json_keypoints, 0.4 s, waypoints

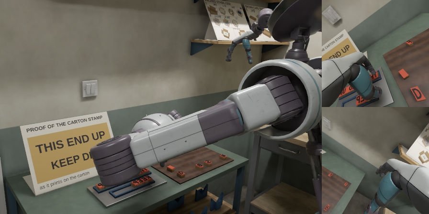R 562 -387 1368, 0 0 -100, 100 0 0, 119, tips 21 -14 152, 30 130 154, 6 130 155. L 570 189 919, 0 0 -100, -100 -6 0, 29, tips 21 -23 153, 22 -93 155, 8 -54 92. Base. Camera -314 978 1500, 72 -65 -26, -66 -75 4
{"right": {"points": [561.6, -386.5, 1488.3, 492.3, -386.7, 1368.2, 631.3, -386.6, 1368.4], "thumb": [21.3, -13.6, 151.9], "index": [29.9, 129.6, 153.6], "middle": [5.7, 130.2, 154.5]}, "left": {"points": [569.9, 189.4, 1038.6, 545.4, 188.0, 918.5, 594.7, 190.8, 918.6], "thumb": [21.0, -23.4, 153.3], "index": [21.8, -92.6, 154.5], "middle": [8.1, -53.8, 92.1]}, "base": [0.0, 0.0, 0.000]}

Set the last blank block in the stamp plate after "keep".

{"right": {"points": [561.3, -386.7, 1488.3, 491.9, -386.7, 1368.2, 630.9, -386.7, 1368.3]}, "left": {"points": [575.5, 101.5, 1007.7, 550.8, 100.9, 887.7, 600.3, 102.6, 887.7], "thumb": [21.4, -22.9, 153.3], "index": [21.7, -92.5, 154.5], "middle": [8.0, -53.9, 92.3]}, "base": [-0.5, -0.4, 0.000]}
